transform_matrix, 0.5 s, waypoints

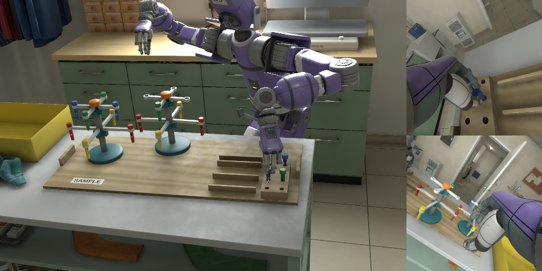R 354 -323 305, 31 22 -93, 76 53 38, 46, tips 15 16 124, 24 77 125, 6 77 125, -10 40 66. L 491 425 87, 0 0 -100, -62 -78 0, 15, tips 15 -32 124, 24 -62 125, 7 -61 126, -10 -40 64. Base. Camera 1511 1238 934, -59 -65 -48, -70 71 -9
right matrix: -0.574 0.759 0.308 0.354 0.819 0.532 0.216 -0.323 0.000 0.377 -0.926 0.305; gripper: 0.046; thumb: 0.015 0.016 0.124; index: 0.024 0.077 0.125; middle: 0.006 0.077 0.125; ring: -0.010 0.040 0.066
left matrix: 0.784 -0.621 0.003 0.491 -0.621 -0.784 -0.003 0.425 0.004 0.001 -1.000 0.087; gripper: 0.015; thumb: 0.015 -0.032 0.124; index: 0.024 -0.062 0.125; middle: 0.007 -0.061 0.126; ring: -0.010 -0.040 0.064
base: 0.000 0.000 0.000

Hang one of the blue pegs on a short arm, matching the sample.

right matrix: -0.574 0.759 0.308 0.354 0.819 0.531 0.216 -0.323 0.000 0.377 -0.926 0.305; thumb: 0.014 0.016 0.124; index: 0.024 0.078 0.125; ring: -0.010 0.040 0.065
left matrix: 0.784 -0.621 0.003 0.491 -0.621 -0.784 -0.003 0.420 0.004 0.001 -1.000 0.127; gripper: 0.000; thumb: 0.016 -0.040 0.122; index: 0.023 -0.059 0.124; middle: 0.007 -0.056 0.124; ring: -0.010 -0.040 0.059
